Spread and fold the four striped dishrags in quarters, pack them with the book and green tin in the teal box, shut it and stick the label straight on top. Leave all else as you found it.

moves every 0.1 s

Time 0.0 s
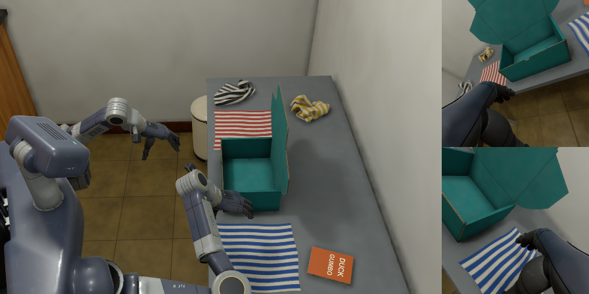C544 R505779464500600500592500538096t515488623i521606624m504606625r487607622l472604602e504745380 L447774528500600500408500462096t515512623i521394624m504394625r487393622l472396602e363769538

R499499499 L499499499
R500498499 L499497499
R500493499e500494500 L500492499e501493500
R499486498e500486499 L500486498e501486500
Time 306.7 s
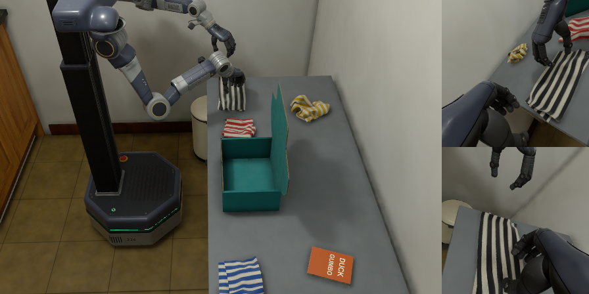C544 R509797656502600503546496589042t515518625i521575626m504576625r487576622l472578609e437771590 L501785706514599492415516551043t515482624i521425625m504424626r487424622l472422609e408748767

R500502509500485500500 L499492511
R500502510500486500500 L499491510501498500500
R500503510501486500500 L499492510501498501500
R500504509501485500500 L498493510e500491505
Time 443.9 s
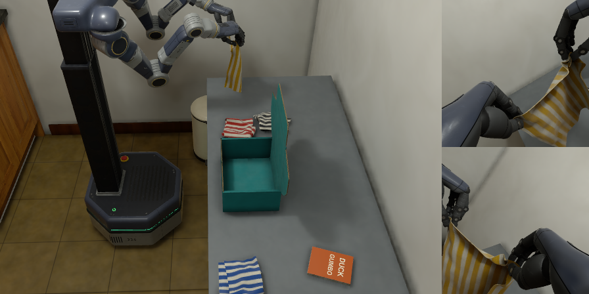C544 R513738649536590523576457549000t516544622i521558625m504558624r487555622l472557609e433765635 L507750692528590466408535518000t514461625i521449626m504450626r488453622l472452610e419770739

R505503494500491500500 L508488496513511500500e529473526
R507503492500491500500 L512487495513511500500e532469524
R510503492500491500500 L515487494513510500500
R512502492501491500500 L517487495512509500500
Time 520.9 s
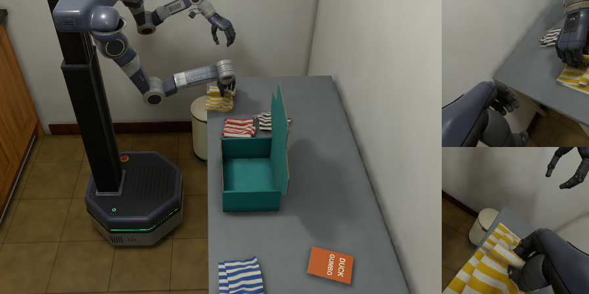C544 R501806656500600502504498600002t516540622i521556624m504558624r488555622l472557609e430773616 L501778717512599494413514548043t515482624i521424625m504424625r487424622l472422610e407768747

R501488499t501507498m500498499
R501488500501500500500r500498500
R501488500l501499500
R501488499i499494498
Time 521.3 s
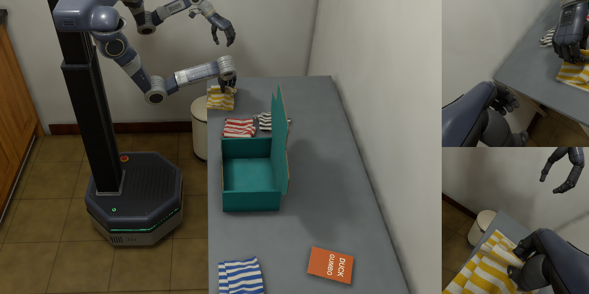C544 R501800656500600503504497600001t516540622i521556625m504558624r488553622l472556609e432772616 L501778717512599494413514548043t515482624i521424625m504424625r487424622l472422610e407768747

R501489499
R500489499500499500500t501508497m500498499l500499500
R500490499
R500493499
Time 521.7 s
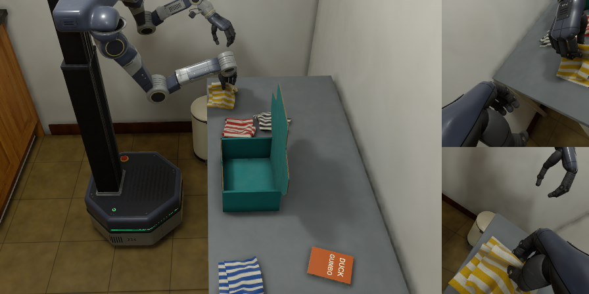C544 R502796656500600503503498600001t516540622i521555625m504557624r488553622l473555609e434771617 L501778717512599493413514548043t515482624i521424625m504424625r487424622l472422610e407768747

R500495499m500498500
hold
hold
R499499500m500497499r500499500
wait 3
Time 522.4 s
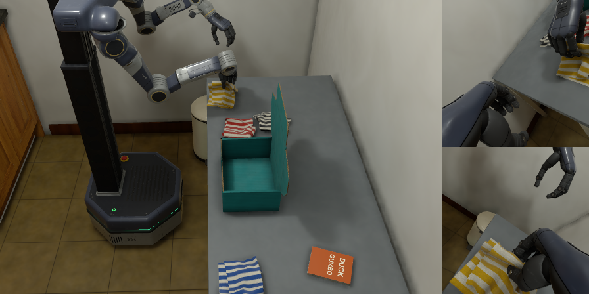C544 R502795656500600502503498600001t516540622i521555625m504556624r488552622l473555609e435771617 L501778717512599494413514548043t515482624i521424625m504424625r487424622l472422610e407768747

R499495499 L497498500
R500490499t501509497 L495496502
R501483499 L492493504
R502478499 L489491506500499499500
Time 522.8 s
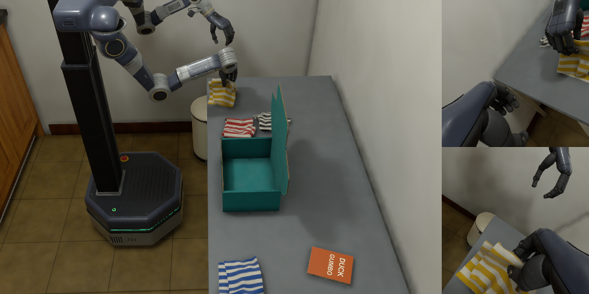C544 R503791656500600503503497600001t516540622i521556625m504556624r488552622l473555609e437770618 L499776718512599494413514548043t515482624i521424625m504424625r487424622l472422610e406768747

R502475499501499500500l500499500 L487491508
R503474499i500493498 L486490509
R504474499 L486490510
R504474499500499500500 L485489510
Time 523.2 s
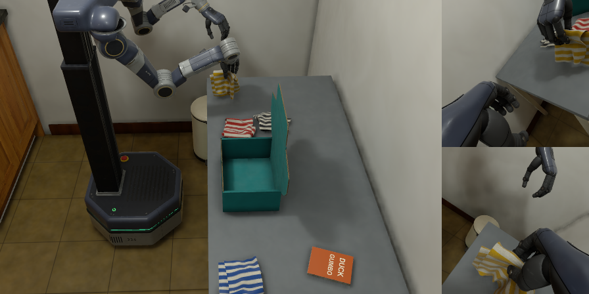C544 R504780656500600503502497600001t516540623i521555625m504556624r488552622l472554609e442766619 L494772722513599494413515547043t515482624i521424625m504424625r487424622l472422610e402768747

R504474499r500499500 L484489510500501500500
R504474499501499500500 L483489511
R504474498502499500500 L482489512500502500500
R504474497502498500500 L481489512500504501500
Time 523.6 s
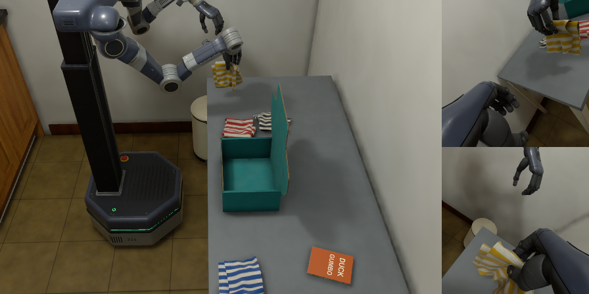C544 R507769656500600505500495600001t516540623i521555625m504556624r488551622l472554609e448761621 L487768728513599493414515549043t515482624i521424625m504424625r487424622l472422610e398768747

R505476497e513486506 L481489512500504501500
R505478497501499500500 L482490512500504500500
R503483497502499500500 L486492509500504500500
R502488497 L490494506e495495506
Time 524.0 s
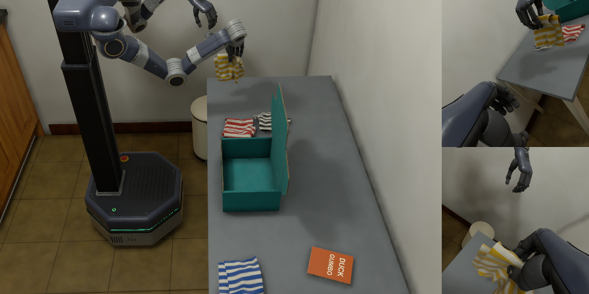C544 R509759655500600507498493600001t516540623i521555625m504556624r488551622l472554609e453756623 L480764733513599492417515554043t515482624i521424625m504424625r487424622l472422610e395766749

R501494498 L494497503
hold
hold
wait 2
B500499500
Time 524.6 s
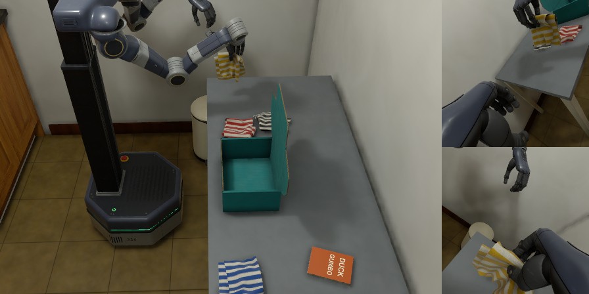C544 R510758655500600507498493600001t516540623i521555625m504556624r488551622l472554609e454755623 L478763734512599492417514554043t515482624i521424625m504424625r487424622l472422610e394765750

B501494500
B502486500
B503476500
B504467500
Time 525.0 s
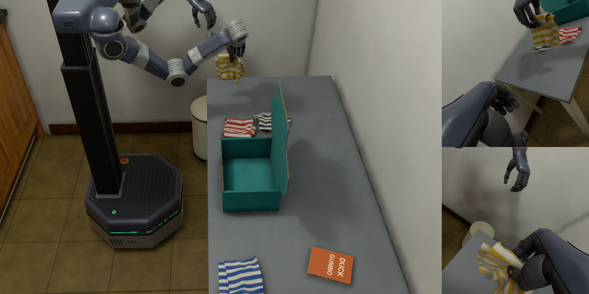C544 R510758650500600507498493600001t516540623i521555625m504556624r488551622l472554609e455755617 L479763729512599492417515554043t515482624i521424625m504424625r487424622l472422610e395765744

B505458501
B506451501
B507446501
B508441501
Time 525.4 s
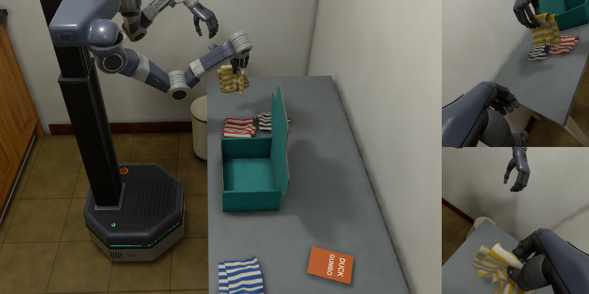C544 R513758628500600507498493600001t516540623i521555625m504556624r488551622l472554609e458755596 L482763707512599492417514554043t515482624i521424625m504424625r487424622l472422610e397765723

B509437501
B509435501
B508434500
B508434500
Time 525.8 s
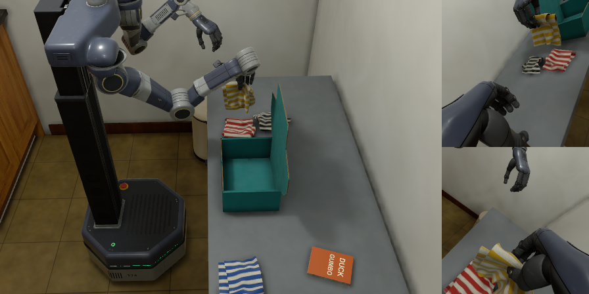C544 R518758599500600507498493600001t516540623i521555625m504556624r488551622l472554609e462755567 L486763679512599492417514554043t515482624i521424625m504424625r487424622l472422610e401765695

B508436501
B508439501
B508444501
B507449501
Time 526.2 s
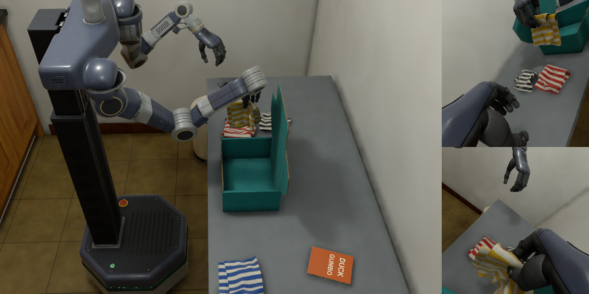C544 R522758572500600507498493600001t516540623i521555625m504556624r488551622l472554609e467755540 L490763651512599493417514554043t515482624i521424625m504424625r487424622l472422610e405765667

B505456500
B504464500
B504473500
B503481501
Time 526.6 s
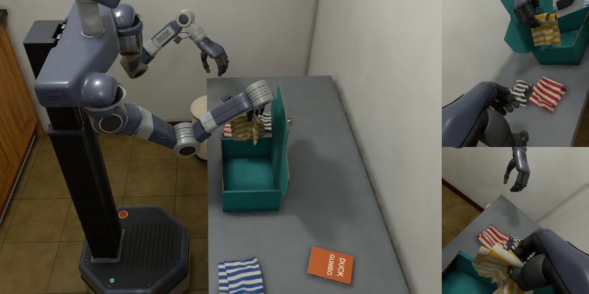C544 R524758555500600508498492600001t516540623i521555625m504556624r488551622l472554609e469755524 L492763634512599493417514554043t515482624i521424625m504424625r487424622l472422610e408765651

B501490500
hold
hold
hold
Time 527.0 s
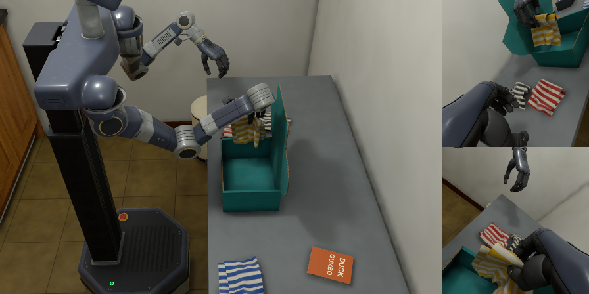C544 R524758554500600507498493600001t516540623i521555625m504556624r488551622l472554609e469755521 L493763633512599492417514554043t515482624i521424625m504424625r487424622l472422610e408765648

hold
L500499497500501500500
hold
hold
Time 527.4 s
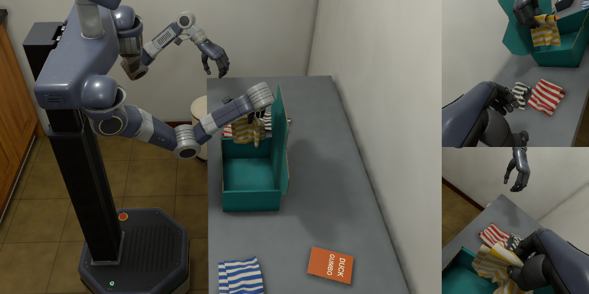C544 R525758553500600507498493600001t516540623i521555625m504556624r488551622l472554609e469755521 L493763632512599492417514554043t515482624i521424625m504424625r487424622l472422610e408765648

hold
hold
hold
hold
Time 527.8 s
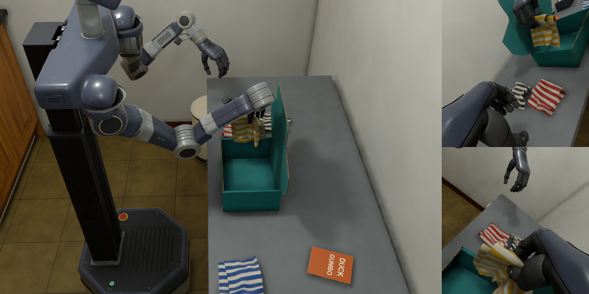C544 R524758554500600507498493600001t516540623i521555625m504556624r488551622l472554609e469755521 L493763633512599492417514554043t515482624i521424625m504424625r487424622l472422610e408765648

hold
hold
hold
hold
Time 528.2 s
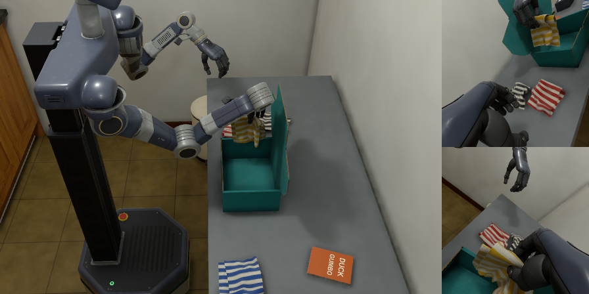C544 R524758554500600507498493600001t516540623i521555625m504556624r488551622l472554609e469755521 L493763633512599492417514554043t515482624i521424625m504424625r487424622l472422610e408765648

hold
hold
hold
hold
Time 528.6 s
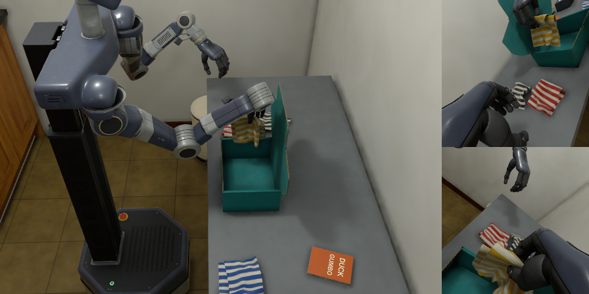C544 R524758554500600507498493600001t516540623i521555625m504556624r488551622l472554609e469755521 L493763633512599492417514554043t515482624i521424625m504424625r487424622l472422610e408765648

hold
R499502498
R499505498
R499509498
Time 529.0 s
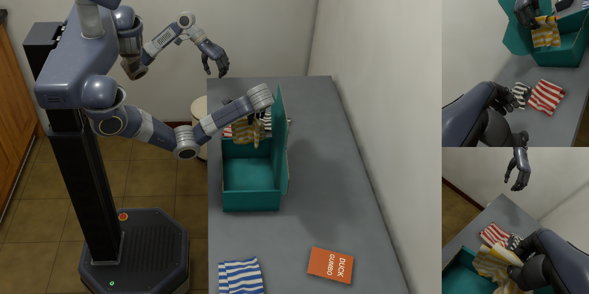C544 R525759553500600507498493600001t516540623i521555625m504556624r488551622l472554609e469755521 L493763633512599492417514554043t515482624i521424625m504424625r487424622l472422610e408765648

R499512498
R499514497
R499516497
R499519497
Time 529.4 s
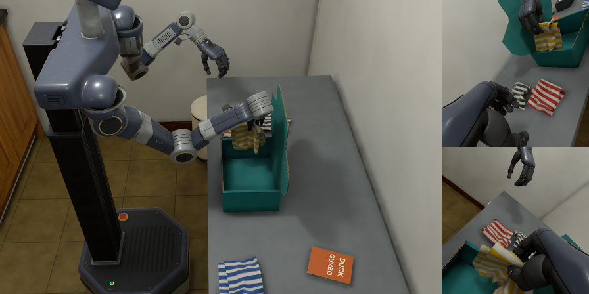C544 R524767553500600507498493600001t516540623i521555625m504556624r488551622l472554609e467758519 L493763633512599492417514554043t515482624i521424625m504424625r487424622l472422610e408765648

R499521496501500500500
R499521495
R500521495501500499500
R499521496
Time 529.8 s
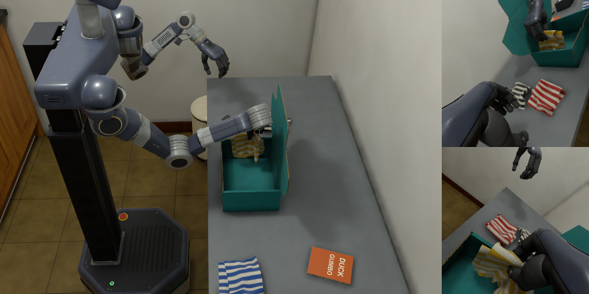C544 R525776551500600508497492600001t516540623i521555625m504556624r488551622l472554609e463762517 L493763633512599492417514554043t515482624i521424625m504424625r487424622l472422610e408765648

R499520496501500500500
R499520495502500500500
R499521494502500500500
R499520494502500500500
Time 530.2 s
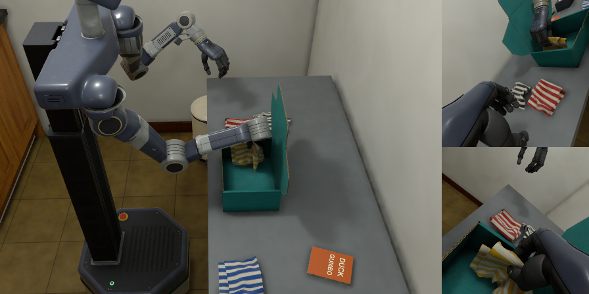C544 R525786549500599511497489599001t516540623i521555625m504556624r488551622l472554609e460766515 L493763633512599492417514554043t515482624i521424625m504424625r487424622l472422610e408765648

R499520493502500500500
R500519491503500500500
R499518489503500500500
R499517488503500499500
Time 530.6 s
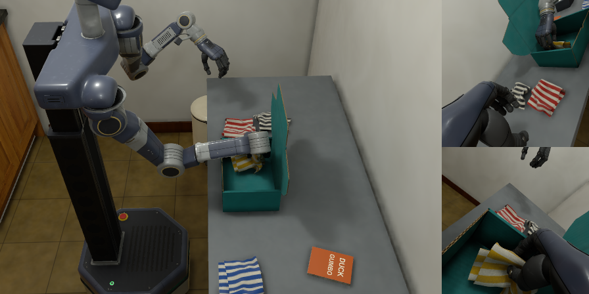C544 R525794546500599515497485599001t516540623i521555625m504556624r488551622l472554609e457768512 L493763633512599492417514554043t515482624i521424625m504424625r487424622l472422610e408765648

R499517486504500500500
R500516484504500500500
R500515484503500500500
R500513484503500500500
